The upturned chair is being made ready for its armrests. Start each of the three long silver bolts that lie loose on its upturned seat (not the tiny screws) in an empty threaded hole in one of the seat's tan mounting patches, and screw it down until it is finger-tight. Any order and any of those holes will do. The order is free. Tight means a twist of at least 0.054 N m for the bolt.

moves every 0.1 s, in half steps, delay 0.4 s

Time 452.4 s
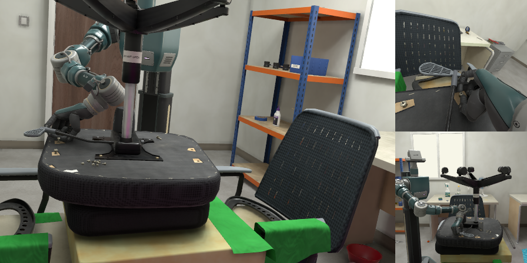C512 R403582546481591463405492529000t510538606i525553607m506544574r490541566l479540559e386533620

Rt506502498i497498498
hold
Rt505504498
hold
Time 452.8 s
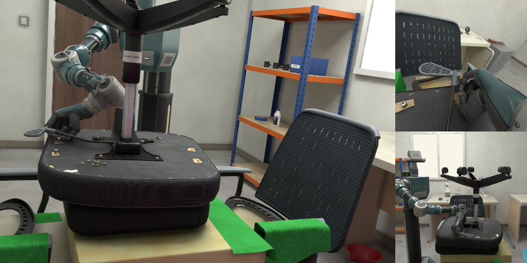C512 R403582546481591463405492529000t512537606i522555608m506544574r490541566l479540559e386533620

Rt502499500i499503501
Rt502498500i499505501
Rt501497499i499505500
Rt497499500i503503500
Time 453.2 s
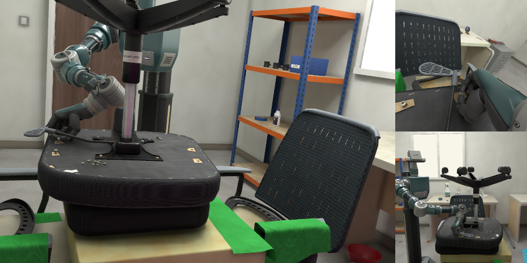C512 R404582546481591463405492529000t517535606i519555608m506544574r490541566l479540559e386533620

Rt493500500i507500500
Rt490502500i508497500
Rt492502500i506496500
Rt497504500i502495499
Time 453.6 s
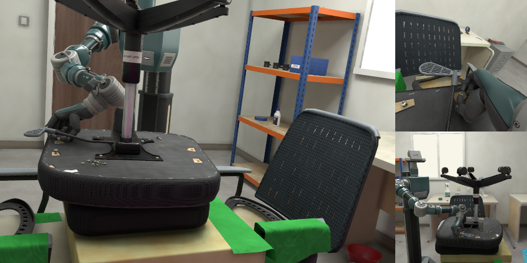C512 R404582546481591463405492529004t518533606i518560608m506544574r490541566l479540559e386533620

Rt502505500i498494499
Rt505506499i496493498
Rt505504499
Ri497497499
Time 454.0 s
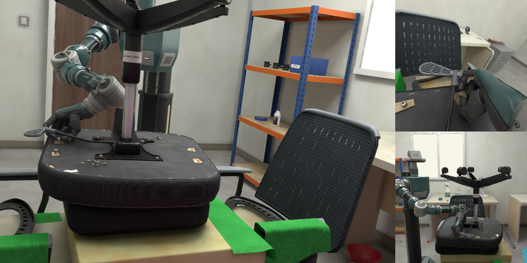C512 R403582546481591463405492529001t508535606i527558608m506544574r490541566l479540559e386533620

Rt504502499
Rt504502498i497498498
Rt505502498i497498498
Rt506502498i497498498
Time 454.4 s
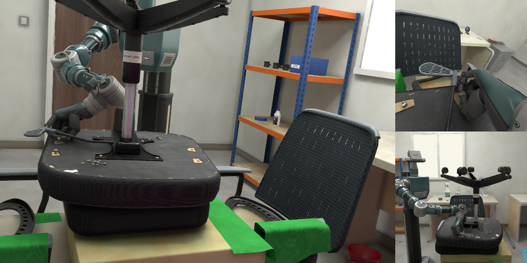C512 R403582546481591463405492529000t511538606i525553608m506544574r490541566l479540559e386533620

Rt506502499i497498499
Rt506503499
hold
Rt503499500i499502500
